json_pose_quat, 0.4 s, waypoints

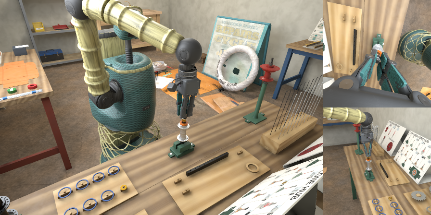R 657 -163 203, 1 0 -100, -95 32 -1, 12. Base. Camera 1081 -671 622, -63 57 -52, 67 74 0
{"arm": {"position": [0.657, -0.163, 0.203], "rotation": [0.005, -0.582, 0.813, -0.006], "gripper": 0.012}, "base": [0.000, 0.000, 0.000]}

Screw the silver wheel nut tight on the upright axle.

{"arm": {"rotation": [0.004, -0.581, 0.814, -0.005], "gripper": 0.000}}
